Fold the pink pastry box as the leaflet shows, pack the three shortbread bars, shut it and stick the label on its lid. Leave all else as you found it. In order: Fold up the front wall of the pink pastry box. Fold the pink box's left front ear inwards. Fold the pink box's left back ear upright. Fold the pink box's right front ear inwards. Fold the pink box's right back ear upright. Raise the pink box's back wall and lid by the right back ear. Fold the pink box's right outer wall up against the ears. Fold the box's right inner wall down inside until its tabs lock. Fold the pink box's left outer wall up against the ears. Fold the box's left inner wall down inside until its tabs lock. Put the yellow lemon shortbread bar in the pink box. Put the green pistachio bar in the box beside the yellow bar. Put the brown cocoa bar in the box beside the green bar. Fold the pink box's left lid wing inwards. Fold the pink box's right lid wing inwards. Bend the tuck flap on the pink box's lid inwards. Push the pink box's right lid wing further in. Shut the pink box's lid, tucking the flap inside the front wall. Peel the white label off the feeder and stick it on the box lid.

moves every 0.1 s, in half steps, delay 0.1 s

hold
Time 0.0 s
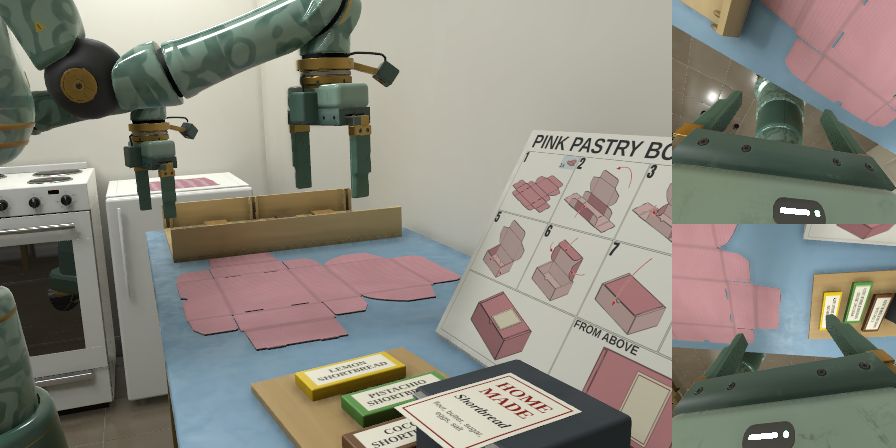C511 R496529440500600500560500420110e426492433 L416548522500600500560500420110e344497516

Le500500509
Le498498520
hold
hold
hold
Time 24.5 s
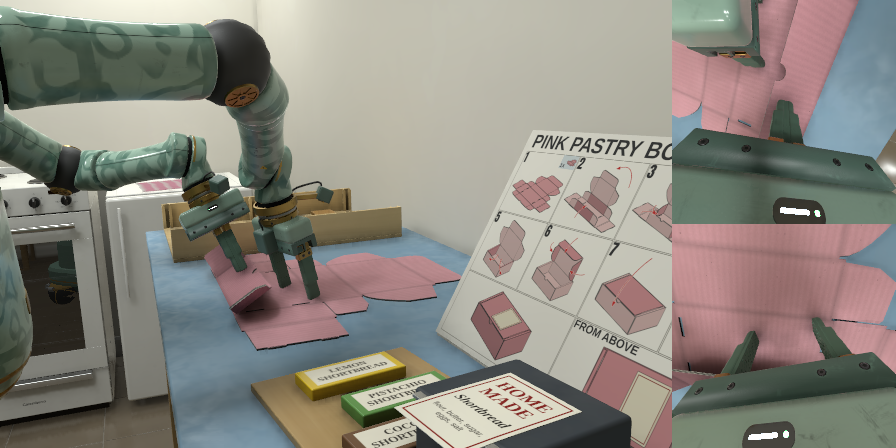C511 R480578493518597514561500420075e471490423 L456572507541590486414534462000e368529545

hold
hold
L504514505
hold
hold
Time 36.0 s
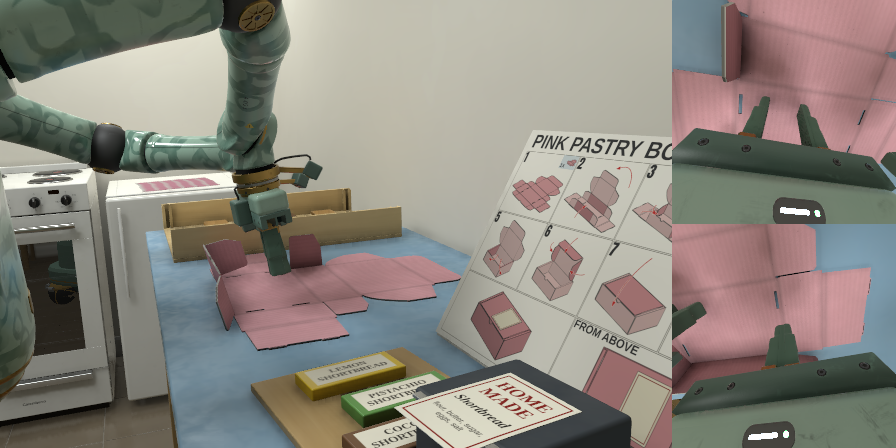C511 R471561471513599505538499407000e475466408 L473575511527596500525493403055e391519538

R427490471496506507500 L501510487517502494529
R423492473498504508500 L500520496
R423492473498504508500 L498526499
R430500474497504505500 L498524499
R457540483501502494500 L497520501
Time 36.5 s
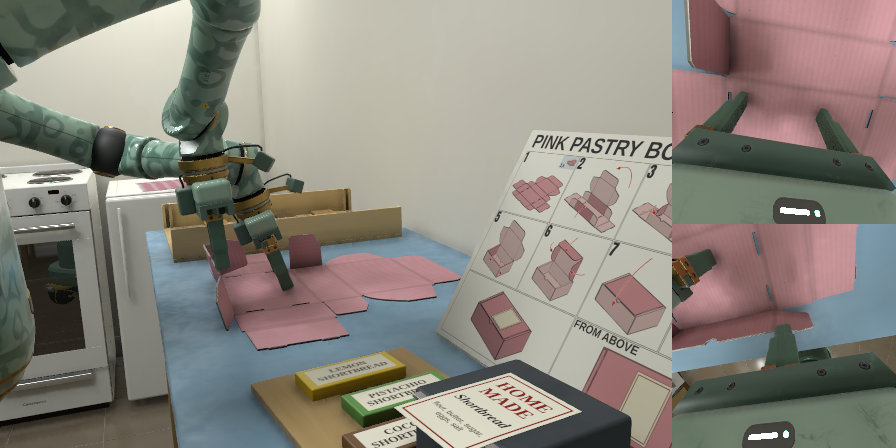C511 R451558463508600502533500406000e471459410 L473577509531595510523502403096e391521537

R486576492507500483500
R499562497505500487500
R501522498
hold
hold
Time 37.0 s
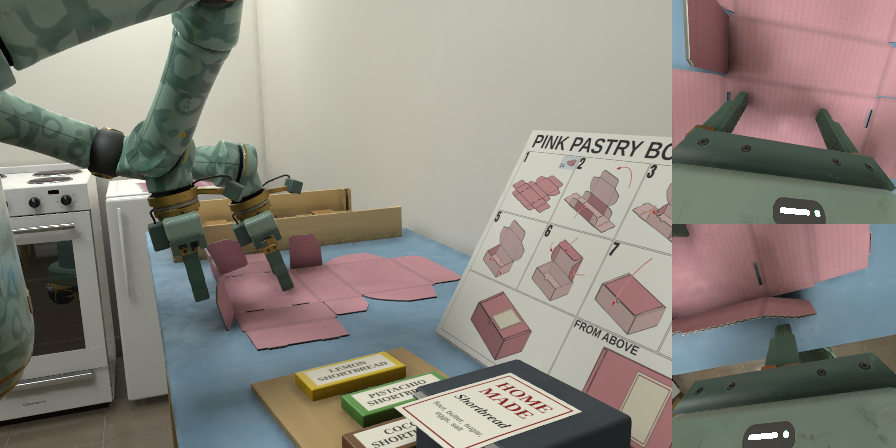C511 R447570461516599505532499405000e468463418 L473578509532594508523500403096e391521537

hold
hold
R502502501
R504502500
R504502500
hold
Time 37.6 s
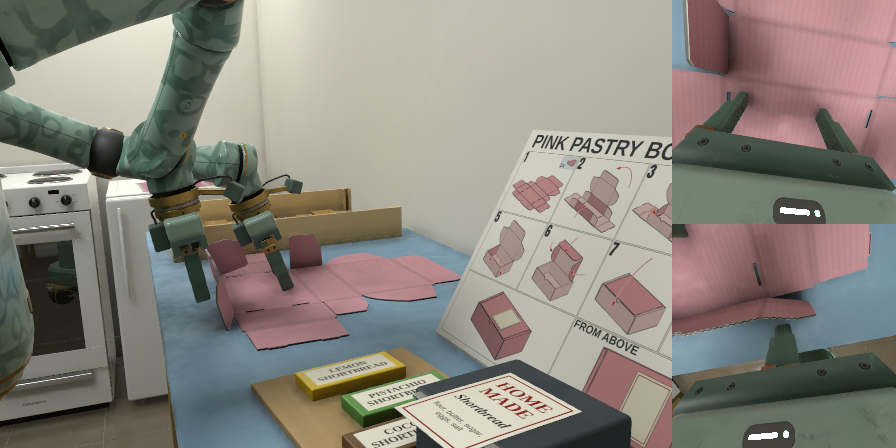C511 R448570461516599505532499405000e469464418 L473578509532594508523500403096e391521537

hold
R505518498504500489500 L497520501
R512534495507500479500e490520526
R525532489503500483500e511534504 L497522501
R543520485498500492500e533540473
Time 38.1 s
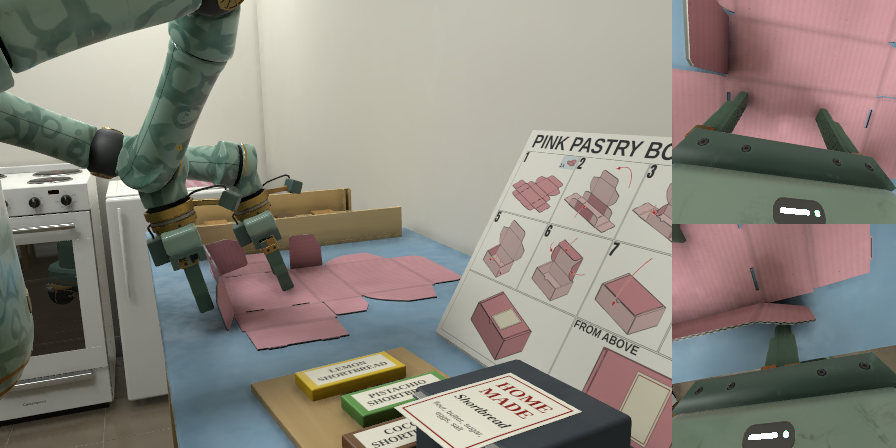C511 R450575460526596507532498405000e468468420 L473578509532594508523500403096e391521537

R558510491501500498500e549542445
R562502505509500505500e556548424
R557502525516498513500e556562412
R551504540519498520500e544562421
R539502554518498526500
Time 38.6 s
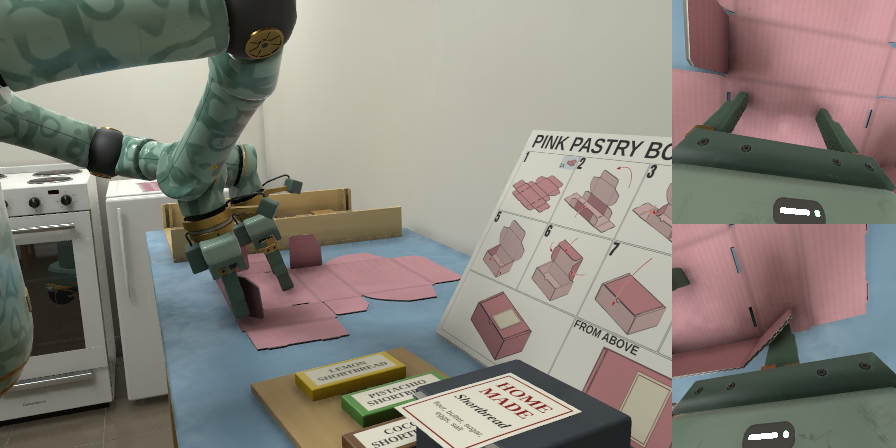C511 R464576463518597516533509406000e481481402 L473578509532594508523500403096e391521537

R521498565517496530500
R501498567517496530500
R486500558518496526500
R471500548513496521500
R462500539511496517500
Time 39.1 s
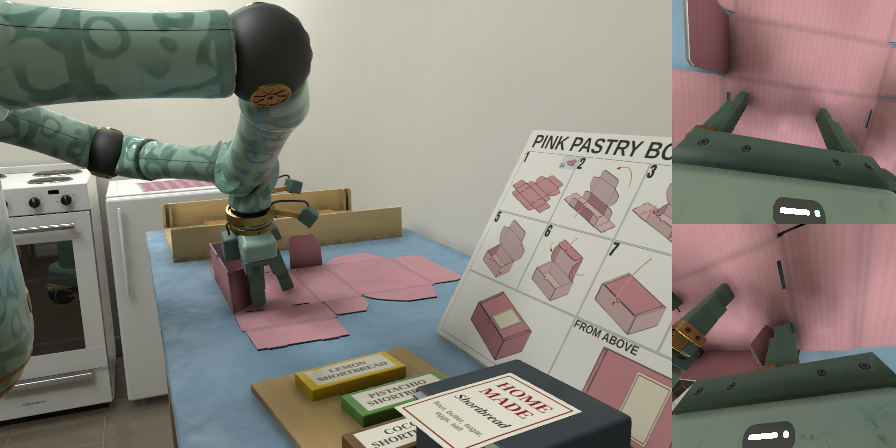C511 R463576479492595530531531410000e483491399 L473578509532594508523500403096e391521537

R460500526508496511500
R467500514
R479500504
hold
hold
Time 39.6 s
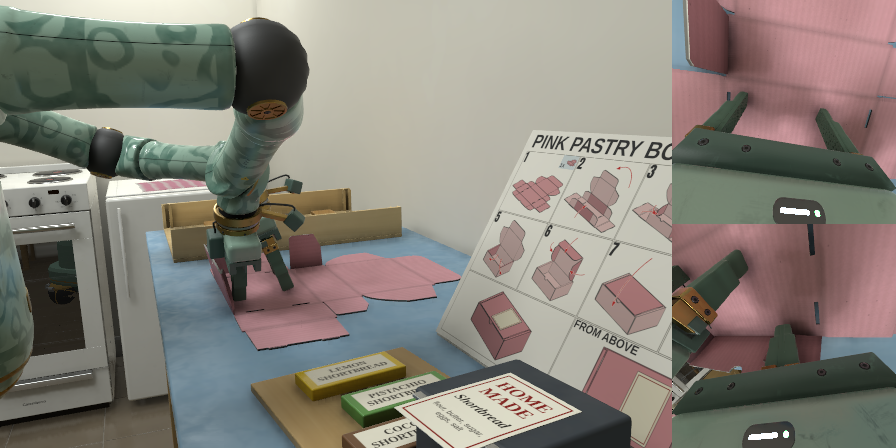C511 R457576482489594532531534411000e482493402 L473578509532594508523500403096e391521537

hold
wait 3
R506500501
R531500506
R558498507498500499500
R566498500490500497500
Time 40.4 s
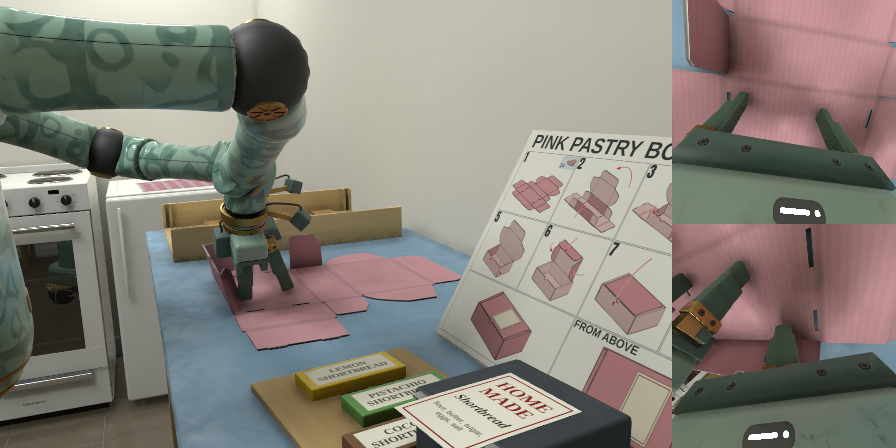C511 R465576482490594531531533411000e482493401 L473578509532594508523500403096e391521537

R563498494484500496500
R558498494481500494500
R559498489479500493500
R567500471482502492500
R574504454483500493500
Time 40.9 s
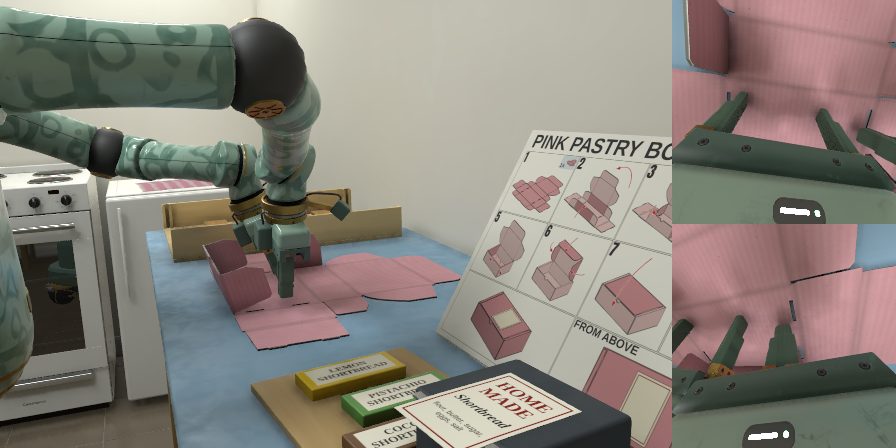C511 R481575477495599515532515407000e481492404 L473578509532594508523500403096e391521537

R580504446481500494500
R581504445481500494500
R580504446482500492500
R574506450483500493500e502498497
R547510469
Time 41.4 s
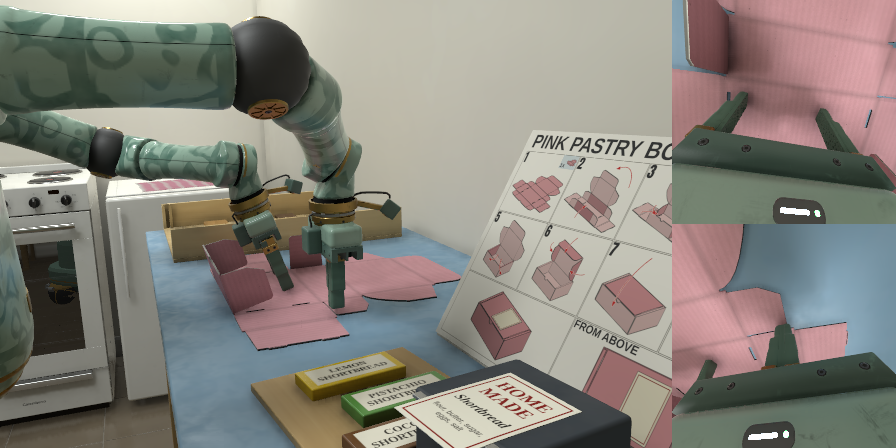C511 R500576464500600500533500406000e482492401 L473578509532594508523500403096e391521537

R517514489
R503516499498500499500
R500516500
R502512501
R502506501
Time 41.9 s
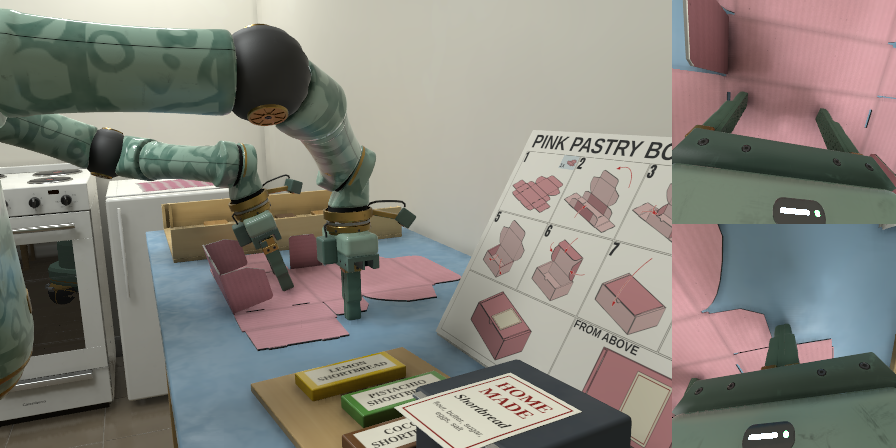C511 R502579463501600498533498406000e482494401 L473578509532594508523500403096e391521537

hold
hold
R501504507500494500500
R499500513500490500500
R497500517500492500500
R498500515501496498500
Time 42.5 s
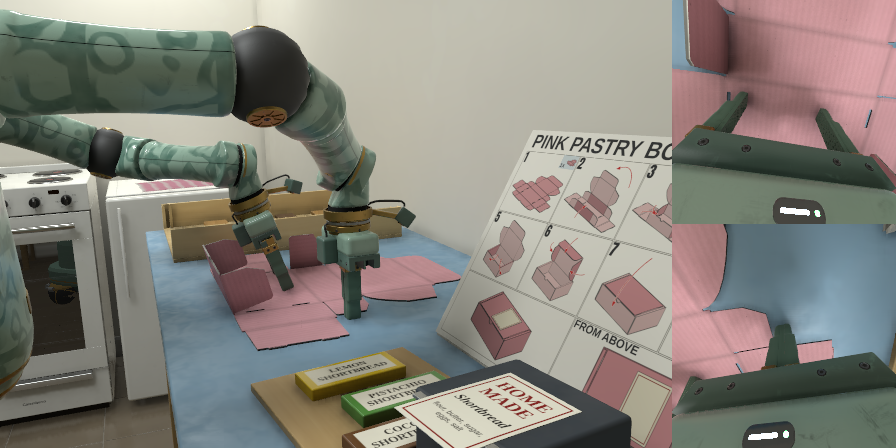C511 R501579464500600498537498407000e482495403 L473578509532594508523500403096e391521537

R500498509506500485500
R501496507515500474500
R501494507526502473500
R499494506533504482500
R495490504534508496500 L498522499
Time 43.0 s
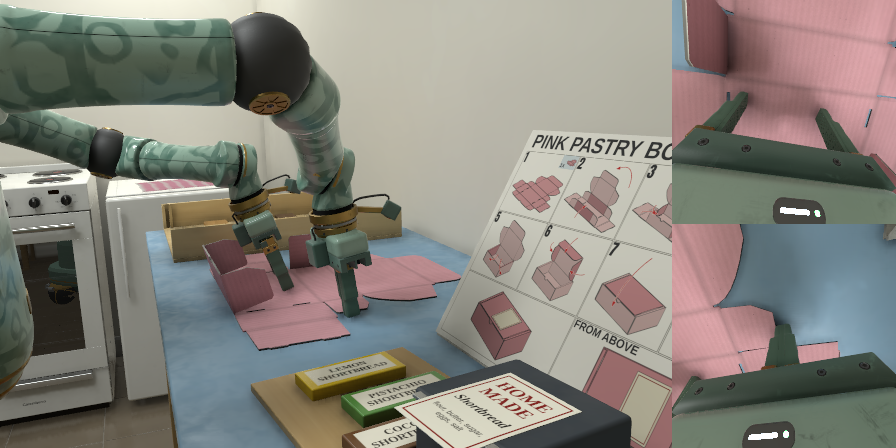C511 R502578465518598510536503407000e484490395 L473578509532594508523500403096e391521537

R494484506534510510500
R495478509535508515500
R494472510535504515500
R492466518530502512500
R489464528520500509500e502494485
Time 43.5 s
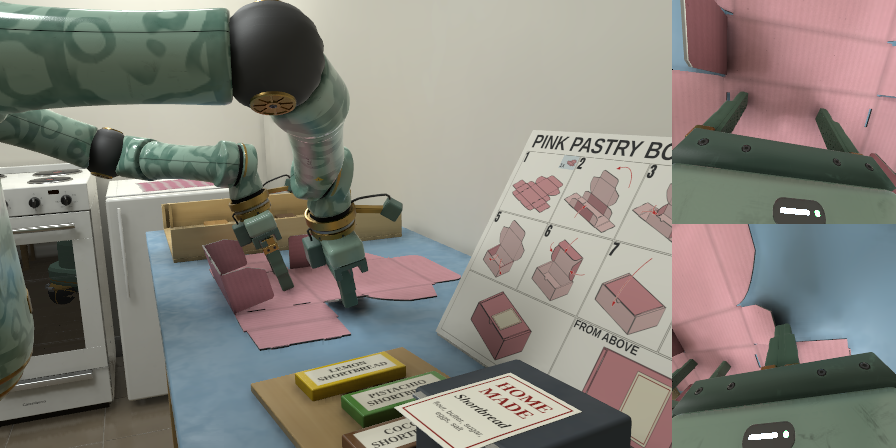C511 R501573467512592538529534410000e486492380 L473578509532594508523500403096e391521537

R488478542504494514500e498496529
R487492552491486520500e494508561
R485500556485484526500e488520576
R483500555488486525500
R481508554493492517500
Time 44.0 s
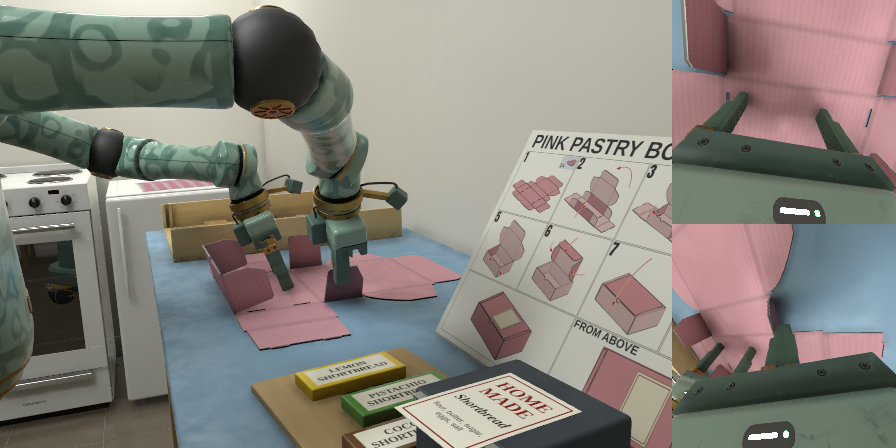C511 R497569479493593537530537412000e484494394 L473578509532594508523500403096e391521537

R481520551
R484528546
R487532541
R491528532
R495524522
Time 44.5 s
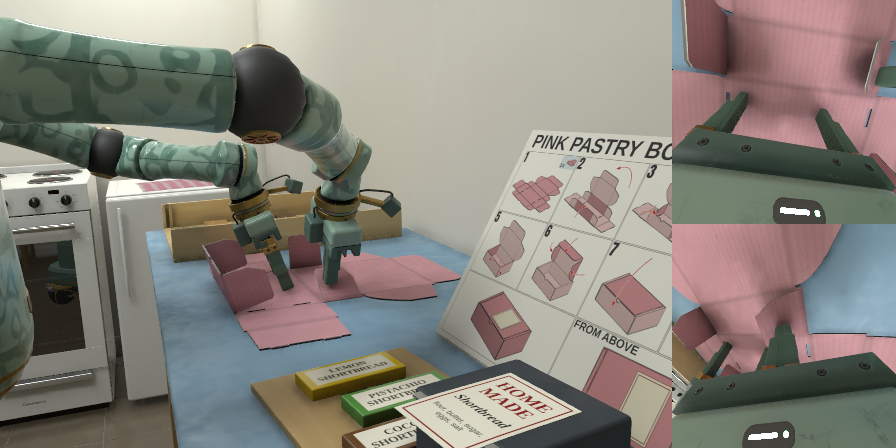C511 R493574491488593535530537412000e479501407 L473578509532594508523500403096e391521537

R498514512
hold
hold
hold
hold
hold
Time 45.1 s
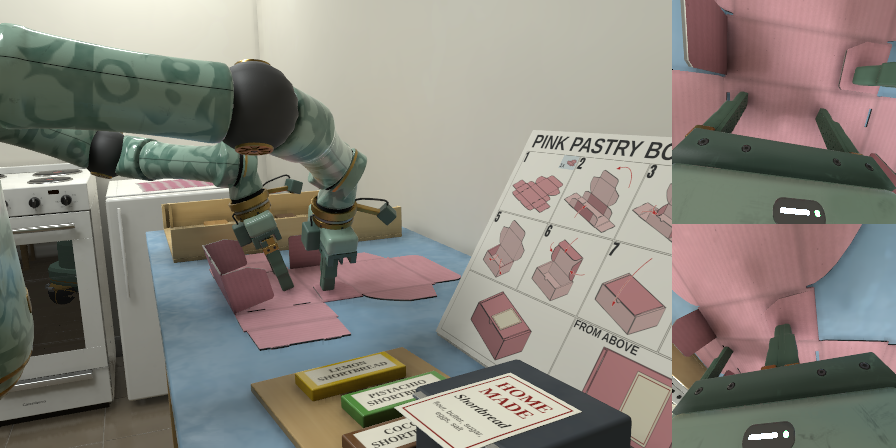C511 R492577493488593535530537412000e478502408 L473578509532594508523500403096e391521537

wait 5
R503502502
hold
hold
hold
R535498511490502490500 L497524501
R569494520479504477500 L497526501
R579492519474504472500
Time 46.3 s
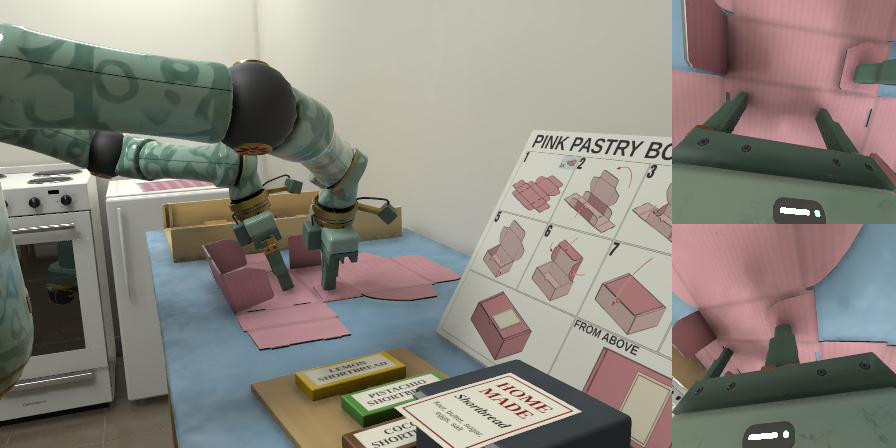C511 R497576494493595531531531410000e474502416 L473578509532594508523500403096e391521537

R570490502474504472500
R552492472470502476500
R536494451469502482500
R521498462479502488500
R509500484491500495500
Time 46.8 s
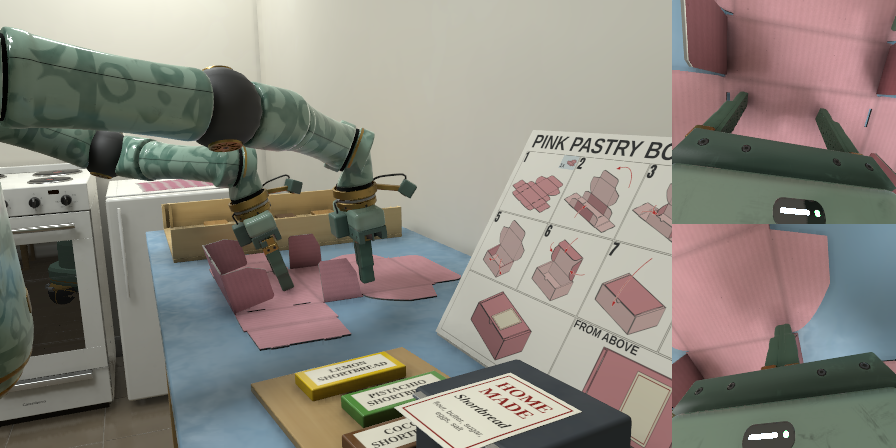C511 R510574489512599506533502405000e467501425 L473578509532594508523500403096e391521537

hold
hold
hold
hold
hold
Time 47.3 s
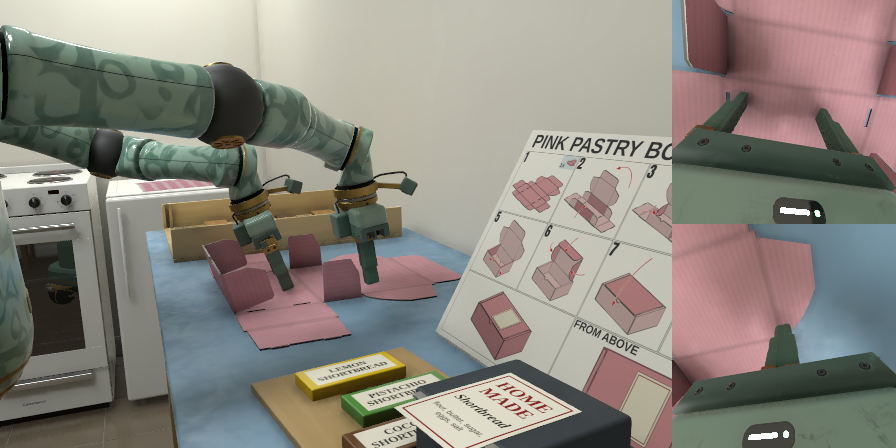C511 R510574488513599504533500406000e467501426 L473578509532594508523500403096e391521537

R494502499
R483502497500498500500e519480483
R484496496501498498500
R489488496502498497500
R488480498503500495500
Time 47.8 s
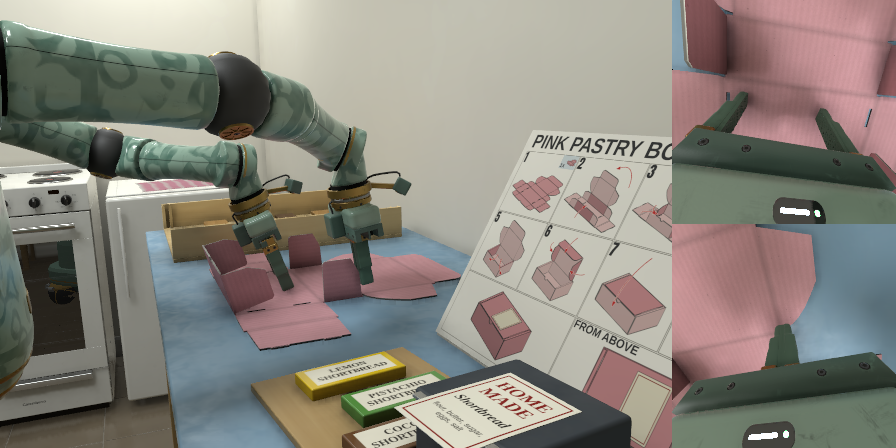C511 R508573487515599505534500406000e472496421 L473578509532594508523500403096e391521537

R484474496502500492500
R476472494503500490500
R469472490503500490500
R461474488503500490500
R454478488504500489500 L499526502
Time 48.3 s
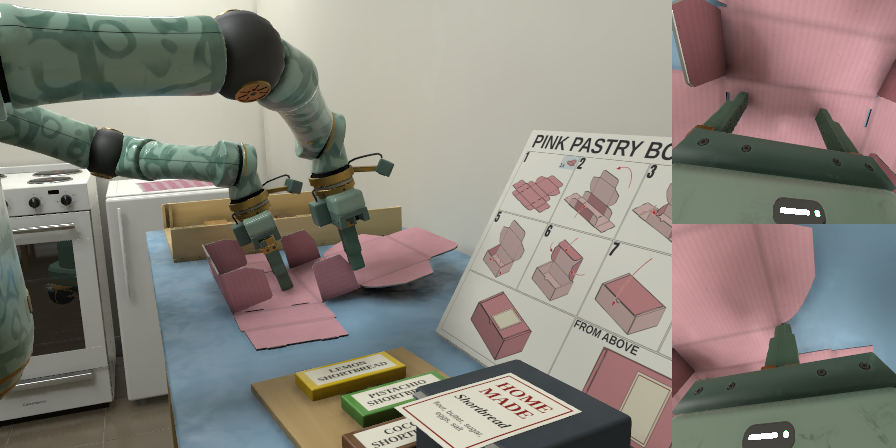C511 R503565485525596508533499406000e476484415 L473578509532594508522500403096e391521537

R447486484504500489500e500448488
R443494482504498489500
R443504480504498489500e500476491
R449512481505500491500e504496493
R470518488503500495500e504508497
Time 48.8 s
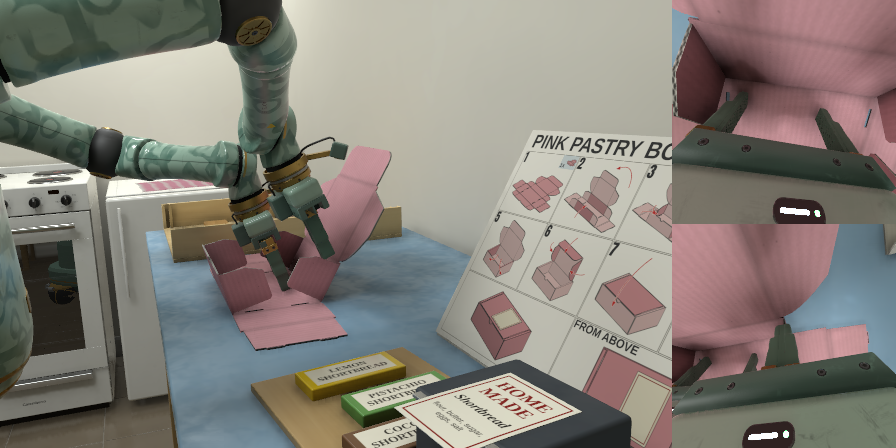C511 R490560481539591514534499406000e476474411 L473578509532594508522500403096e391522537

R490518497
hold
R502516501
hold
hold
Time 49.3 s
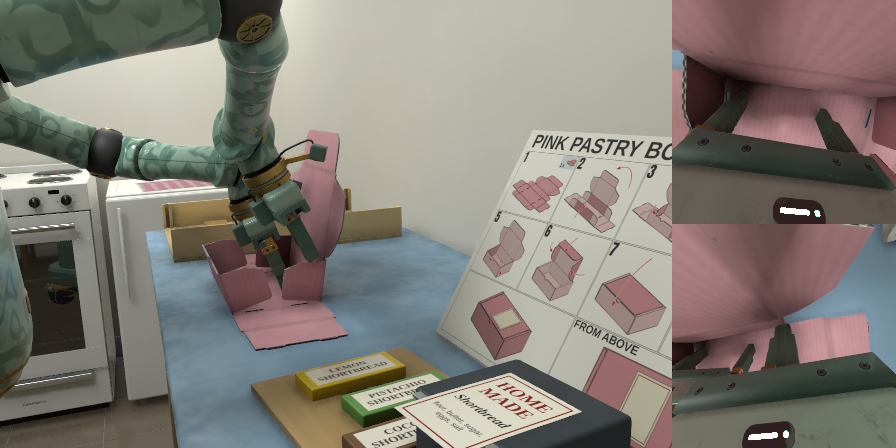C511 R487561480541590515534500406000e476474411 L473578509532594508522500403096e391521537

R496518500
R490520497 L498522503503498504460
L494502506503494502460
L488480514503490499460
R503516502 L489456516500488496478
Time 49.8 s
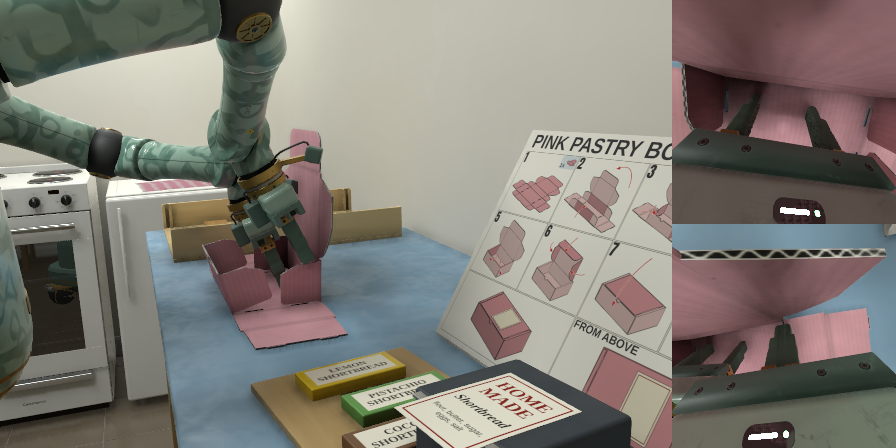C511 R486561479540590515534500406000e476474411 L472577509532594509525501403053e390521538

R502516501 L484442516498490495500
L468434528502494492500
L451432546505498487500
L445454561509500484500
L451484564509500484500
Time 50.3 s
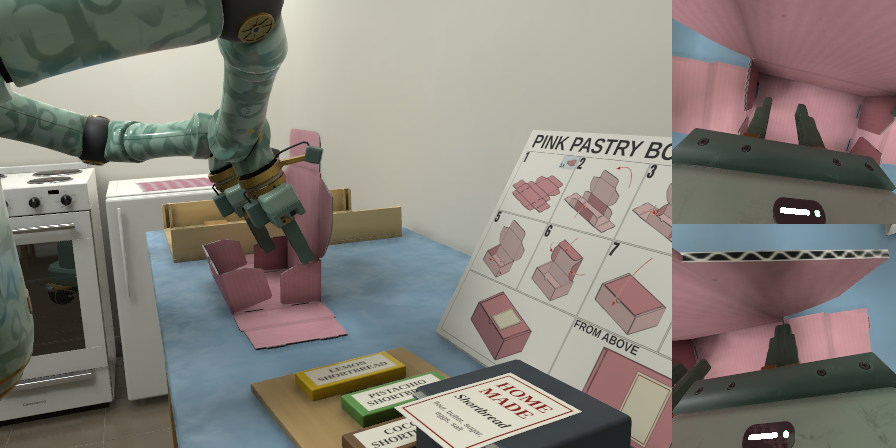C511 R485561480540590514534500406000e476474411 L463561517540591513530500405034e377514549

L470520541509500484500
L489550515507500483500
L499568502
L502572501502500497500
L508552502
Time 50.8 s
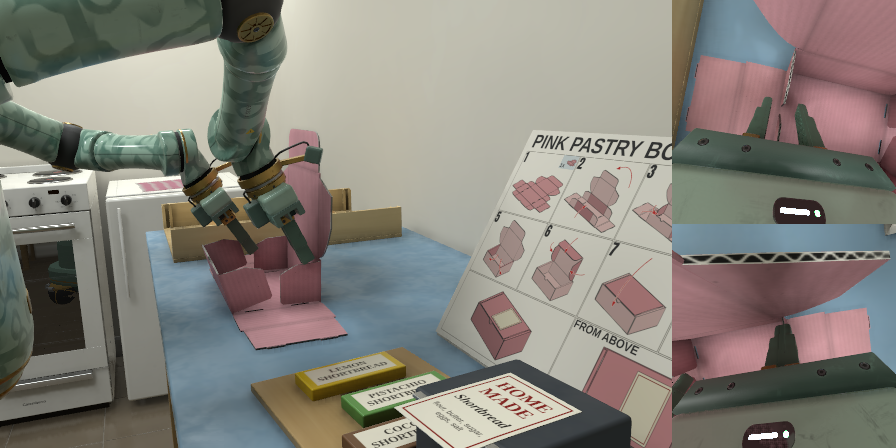C511 R485561480540590514534500406000e476474411 L458570524551584518531501405034e366521549

L514530503
L519514506
L523510508500500500488
L521508507
L515508506
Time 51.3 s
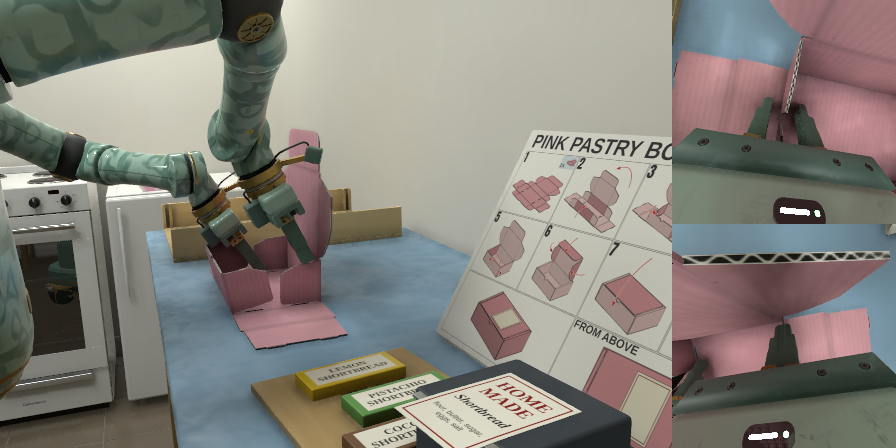C511 R485561480540590514534500406000e476474411 L462576526551584518531502405022e369523547

L510510503
L504512500
hold
L502512501500500500478
hold
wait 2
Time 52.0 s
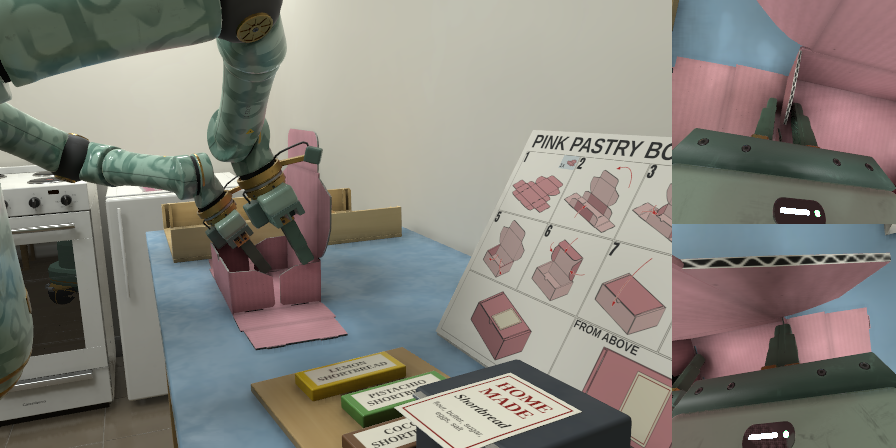C511 R485562480540590515534500406000e476474411 L463577526551584518531502405022e370524547

hold
hold
hold
hold
R501502487495500509500
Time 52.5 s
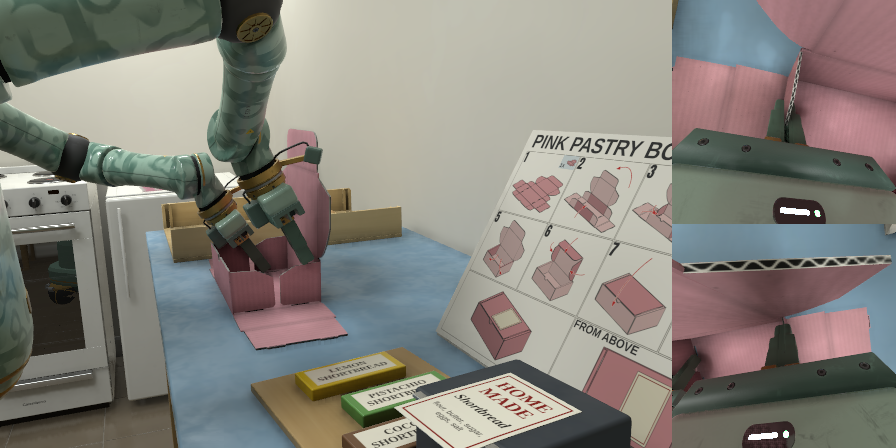C511 R485562480540590514534500406000e476474411 L463577526551584518531501405003e370524547

R491482463490500522500
R482476437489500533500
R482492412488500537500
R491520401489500533500
R507538405490502522500
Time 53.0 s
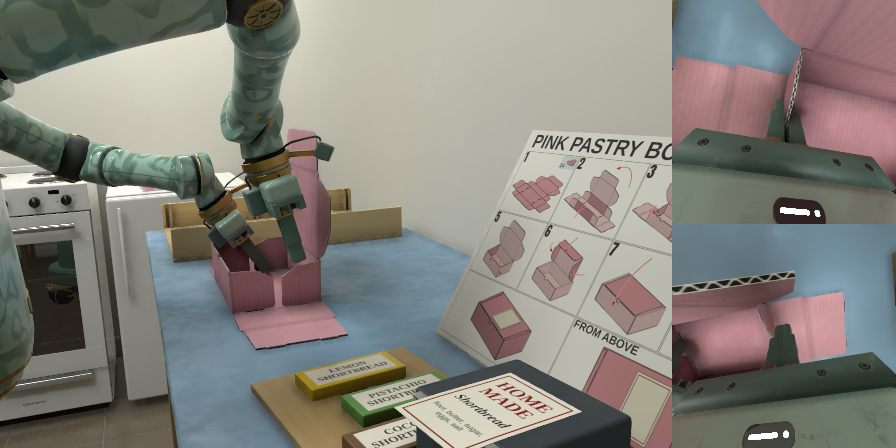C511 R482559464518598507534500406000e482472395 L463577526552584517531501405003e370524547

R516548413491502516500
R521550418492502514500
R521554420492502514500
R524556424493502512500e510544441
R519550442494500510500e507548451
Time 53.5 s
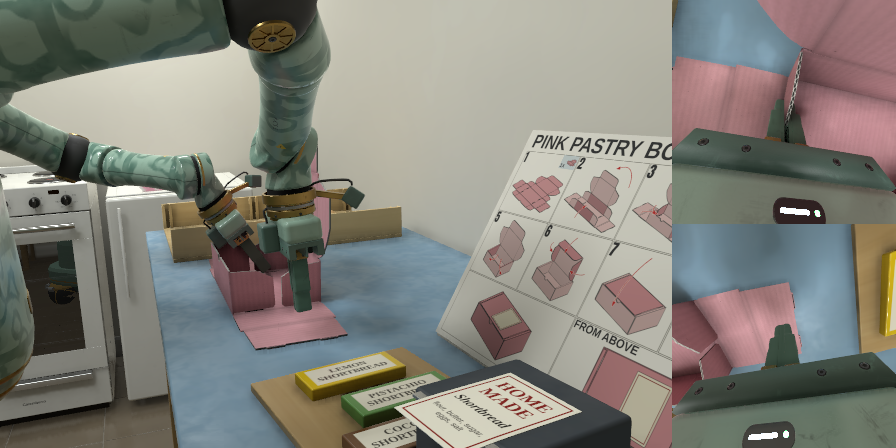C511 R486572442504600500533499406000e486482378 L463577526552584517531501405002e370524547

R509534471e503534474
R503520495
R502516501
R500514500
R500508500
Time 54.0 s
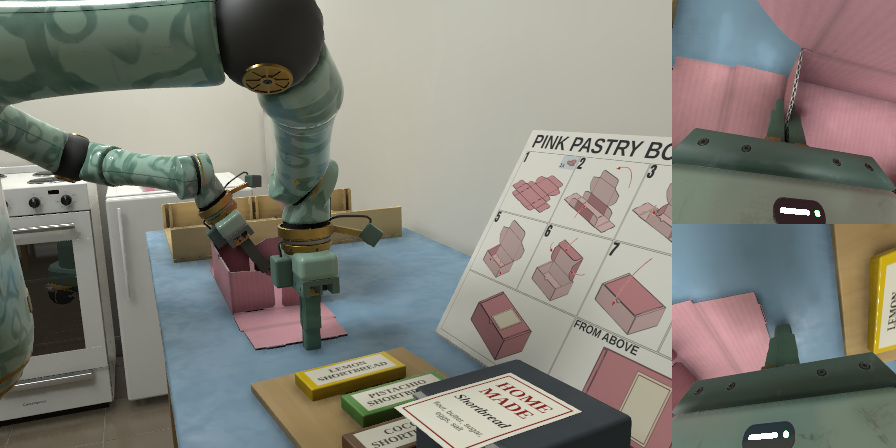C511 R488579436501600498533498406000e486487375 L463577526552584517531501405003e370524547

hold
hold
R496506507500496500500 L500514500
R493502517500492500500 L500518500
R490502522500492500500
R493502521501496498500
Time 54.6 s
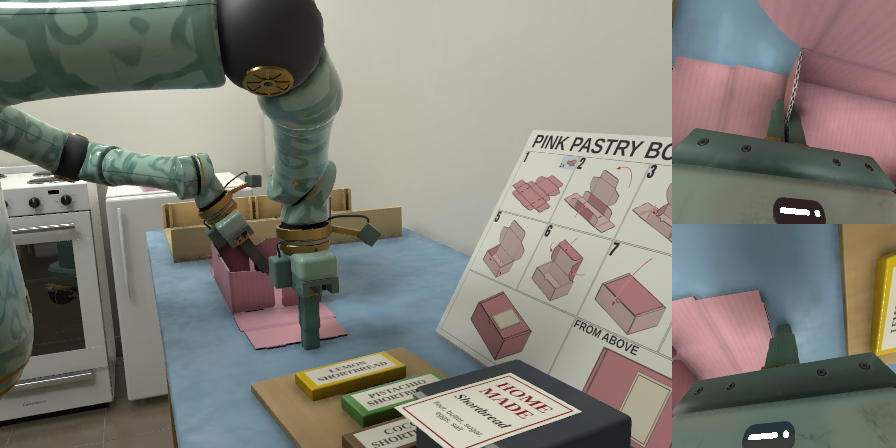C511 R487579438501600498537498407000e486487377 L463577526552584517531501405003e370524547

R497500514508500486500
R498496508515500474500
R498494508524502474500
R498492508530504483500
R498488508535508494500
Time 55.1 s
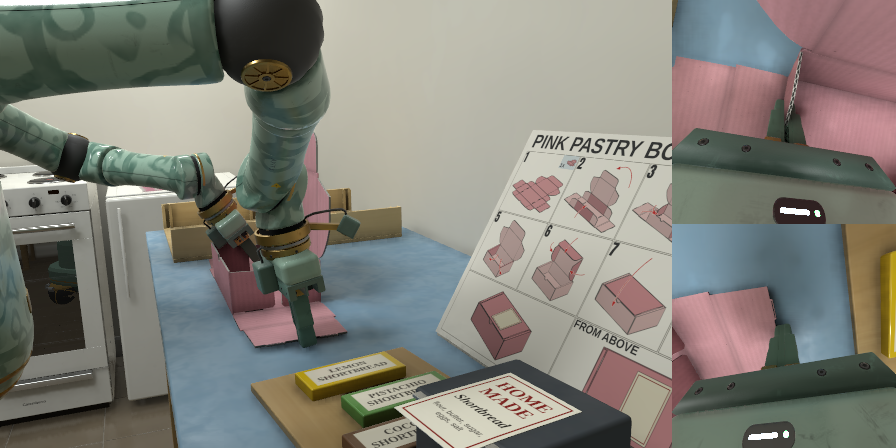C511 R487578439519597515535508407000e486487372 L463577526552584517531501405003e370524547

R497482510536512506500
R496474511536510513500
R494468515535504515500
R492462523530500512500
R488460534522498510500
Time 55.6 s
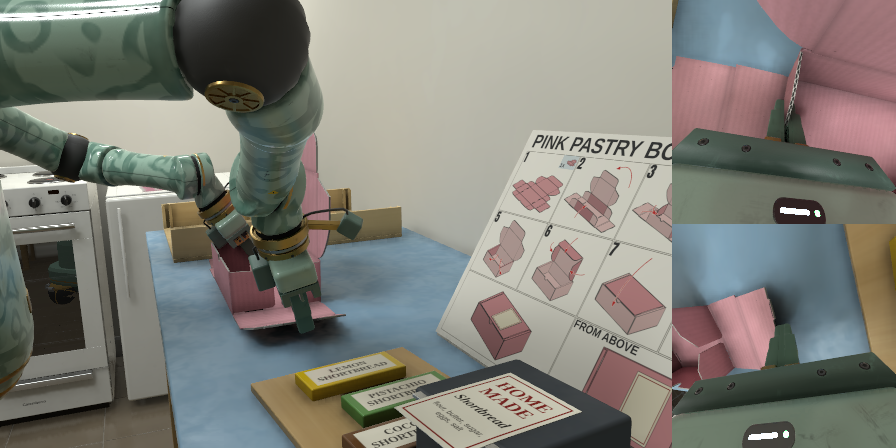C511 R486571441512591540528535411000e484490355 L463577526552584517531501405003e369524547

R487476548507492516500
R487494557496486523500
R488506558492484527500
R488512550491486525500 L500518500
R492526530484492512500e507502566
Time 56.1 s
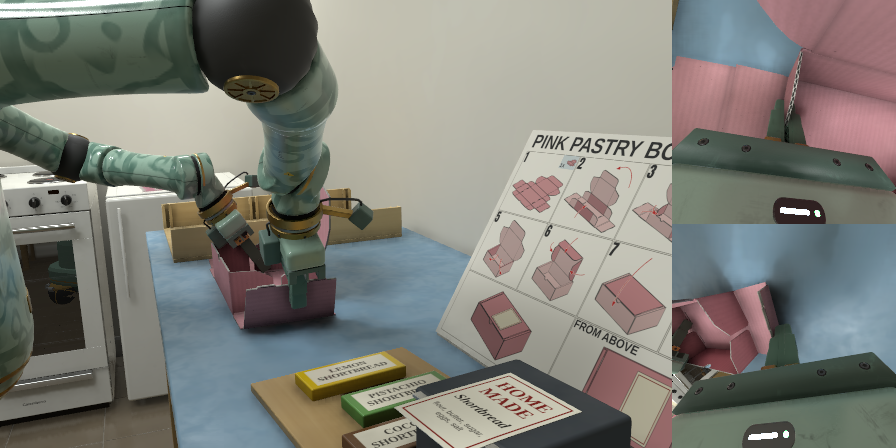C511 R483569453490592538530539413000e486489367 L463577526551584518531501405003e370524547

R497544514478498499500e504498566
R501548503470500492500
R501540498466500488500
R503524499466500488500
R503512504470500488500
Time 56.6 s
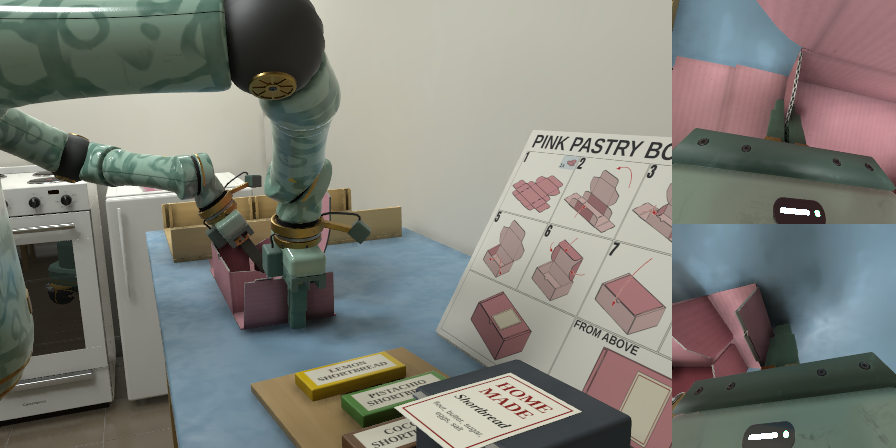C511 R482579454495599513532514406000e486487385 L463577526551584518531501405003e370524547

R501504507479500493500
R498502512489500496500
R497502517498500499500
R496500519504500500500
R498496512512500502500
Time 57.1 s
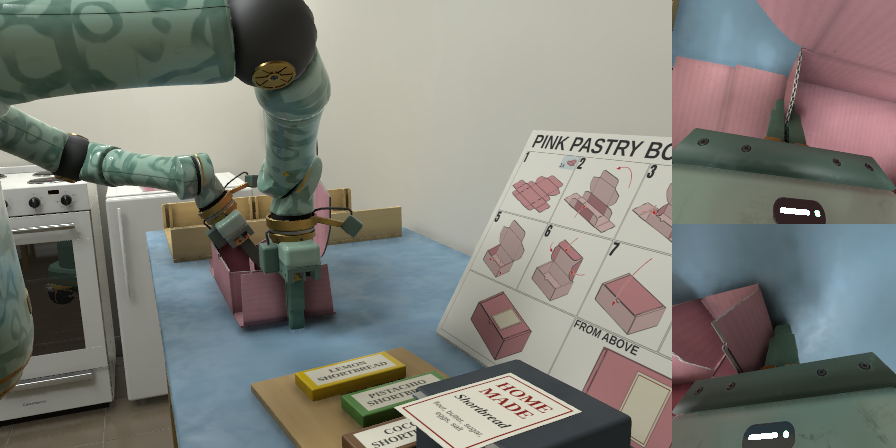C511 R481579456498600504533504406000e484486393 L463577526551584518531501405003e370524547

R500494509521500507500
R499490511526500510500
R499486511531500510500
R497480514533500511500
R494476519531500510500
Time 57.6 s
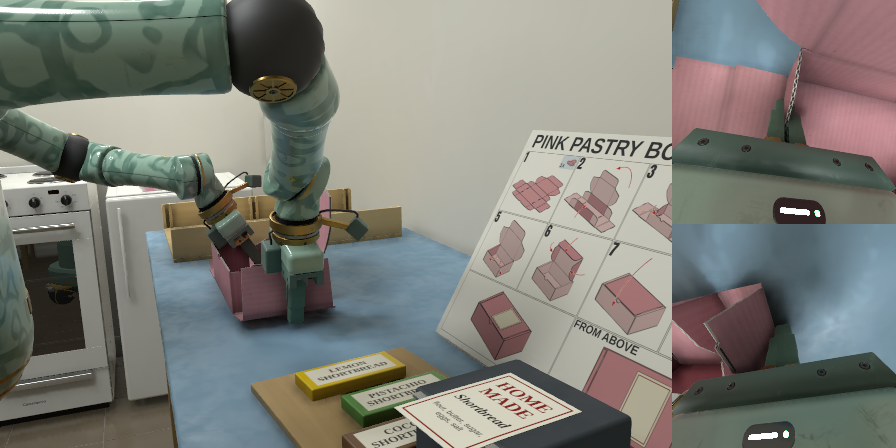C511 R481576458491596527531528409000e486489379 L463577526552584518531501405003e370524547

R492470527519500506500
R489468535
R485470547
R482476552503502499500
R487478543508506493500e497476530
